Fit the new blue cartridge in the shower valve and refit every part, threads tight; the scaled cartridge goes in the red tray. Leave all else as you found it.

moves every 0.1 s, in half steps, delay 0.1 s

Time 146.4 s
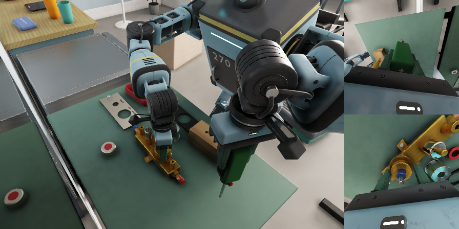C543 R499655366500600500474500597060e476589439 L535597317500600500404500471041e610561321

R500498500501388498500
R500500500501388498500
R500500500500388500500
R500500500500388500500
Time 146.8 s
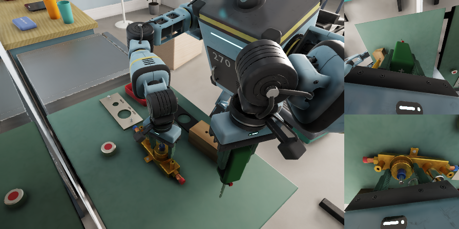C543 R499655366500600500406500535060e476590439 L535597317500600500404500471041e610561321

R500500500502388501500
R500500500502388501500
R500500500501388498500
R499500502501388498500
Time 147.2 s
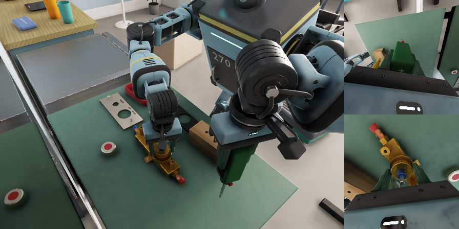C543 R499655366500600500407500462060e476590439 L535597317500600500404500471041e610561321

R499500502500388500500
R500500500500388500500
R500500500502388499500
R500500500502388499500
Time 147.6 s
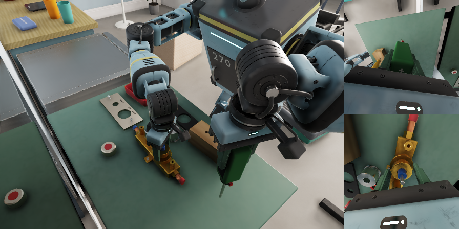C543 R498655366500600500467500405060e476590439 L535597317500600500404500471041e610561321

R502500501500388500500
R502500501500388500500
R500500500500386500500
R500500500502386499500
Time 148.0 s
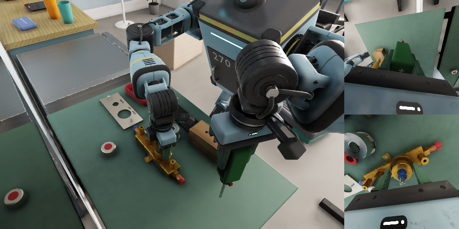C543 R499655366500600500549500413060e476591439 L535597317500600500404500471041e610561321

R500500500502388499500
R500500500500388500500
R500500500500390500480
R500498500500422500500
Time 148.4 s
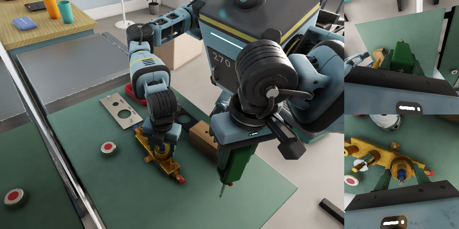C543 R499655366500600500598500481060e476591439 L535597317500600500404500471041e610561321

R500498500500468500500
hold
R500500500500500500500
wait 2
R500500500500550500500
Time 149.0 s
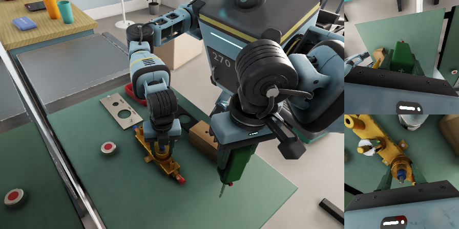C543 R499655366500600500599500515050e476591439 L535597317500600500404500471041e610561321

R500500500500598500500e501492498
R500500500500616500500
R500500500499618502500
R500500500499618502500
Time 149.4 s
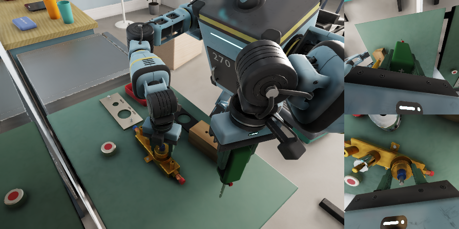C543 R499655366500600500586500448050e476590439 L535597317500600500404500471041e610561321

R500500500499618502500
R499500502499618502500
R499500502499618502500
R499500502499618502500
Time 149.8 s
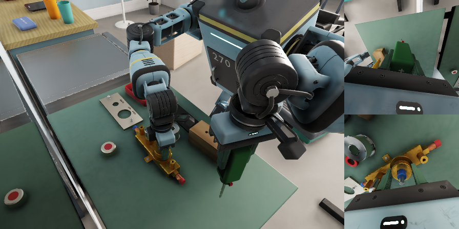C543 R499655366501600500525500403050e476590439 L535597317500600500404500471041e610561321

R499500502499618504500
R499500502499618504500
R499500502499618504500
R499500502499618504500
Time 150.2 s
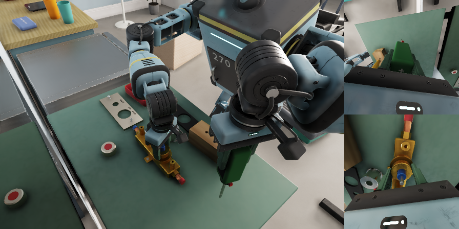C543 R499655366501600500431501427050e476590439 L535597317500600500404500471041e610561321

R499500502501618504500e502490499
R499500502501618504500
R499500502501618504500
R499500502501618504500
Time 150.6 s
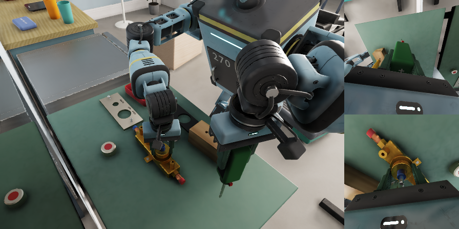C543 R499655366501600500400501497050e476590439 L535597317500600500404500471041e610561321

R499500502501618502500
R499500502501618502500
R499500502501618502500
R499500502501618502500
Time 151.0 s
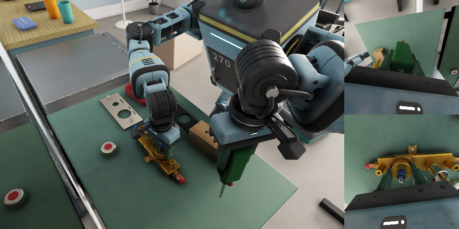C543 R499655366501600499435501576050e476590439 L535597317500600500404500471041e610561321

R499500502501618502500
R499500502501618502500
R499500502501618502500e506490493
R499500502502618501500
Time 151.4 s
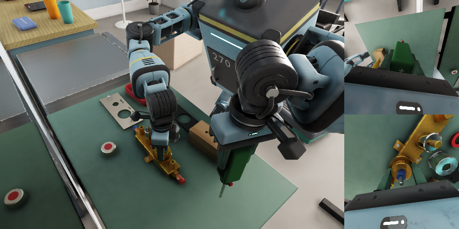C543 R498655366500600499529501596050e476589439 L535597317500600500404500471041e610561321

R500500500502610501500
R500500500502568501500
R500498500502524501510
hold
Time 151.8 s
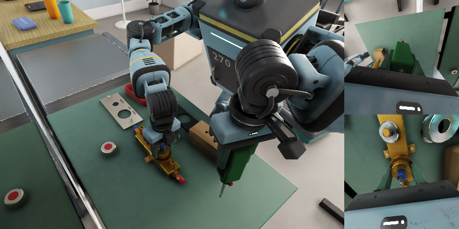C543 R499655366500600500580500560050e476588439 L535597317500600500404500471041e610561321

hold
hold
hold
hold
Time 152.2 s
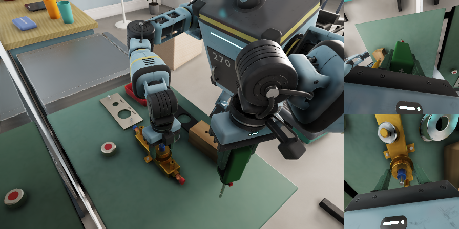C543 R498655366500600500580500560060e477588439 L535597317500600500404500471041e610561321

R502502501500450500500
R502500501500402500500
R499500502501384498500
R498500501501382498500
